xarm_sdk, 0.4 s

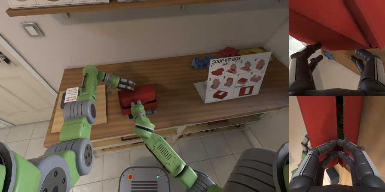R 487 54 101, 79 20 -57, -56 -14 -82, 0, tips 18 -4 146, 18 6 146, -18 7 148, -18 -3 146. L 634 98 94, 6 -81 -58, 50 53 -69, 76, tips 19 45 147, 18 -48 146, -18 -47 147, -18 47 146. Base. Head 0 55. Camera 105 1 749, 57 0 -82, 0 -100 0
right.set_servo_cartesian([487.4, 53.6, 100.6, -125.0, 0.2, -75.8])
right.set_gripper_position(0)
right.move_thumb(18.3, -4.2, 145.8)
right.move_index(18.4, 6.4, 146.4)
right.move_middle(-18.4, 6.9, 147.6)
right.move_ring(-18.4, -3.5, 146.3)
left.set_servo_cartesian([634.4, 98.0, 94.5, -130.1, 26.0, 164.0])
left.set_gripper_position(515)
left.move_thumb(19.1, 44.8, 147.2)
left.move_index(18.4, -47.5, 146.2)
left.move_middle(-18.4, -47.3, 146.7)
left.move_ring(-18.4, 47.2, 146.2)
base.move(0.0, 0.0, 0.0)
head.move(0.0, 55.0)

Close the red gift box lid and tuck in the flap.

right.set_servo_cartesian([488.0, 53.8, 100.4, -125.0, 0.3, -75.8])
right.move_thumb(18.3, 5.6, 140.9)
right.move_index(18.4, -10.5, 137.6)
right.move_middle(-18.4, -12.7, 137.6)
right.move_ring(-18.4, 12.6, 137.6)
left.set_servo_cartesian([628.7, 97.5, 83.6, -131.4, 28.6, 161.1])
left.set_gripper_position(524)
left.move_thumb(19.2, 46.9, 147.1)
left.move_index(18.4, -47.4, 146.4)
left.move_middle(-18.4, -47.5, 146.7)
left.move_ring(-18.4, 47.4, 146.2)
